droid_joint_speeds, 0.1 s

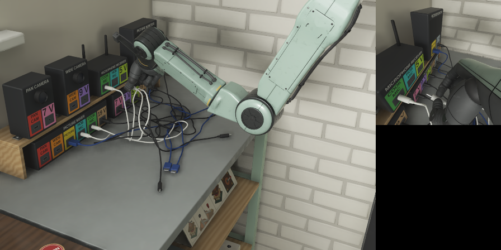R joints 2 18 99 -32 -87 90, 696 -128 135, 49 7 -87, 2 -100 -7, 0, tips 23 42 129, 25 65 131, 8 54 76, -14 52 68. Torso joints 693. Base. Camera -47 1004 707, 39 -80 -46, -90 -45 2

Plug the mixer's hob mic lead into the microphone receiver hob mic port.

[0.13, 0.27, -0.54, -0.06, 0.17, 0.29, 1.00, 0.000, 0.000, 0.000, 0.000, 0.000, 0.000, 0.000, 0.000, 0.000, 0.000, 0.000, 0.000, 0.000, 0.000, 0.000, 0.00]
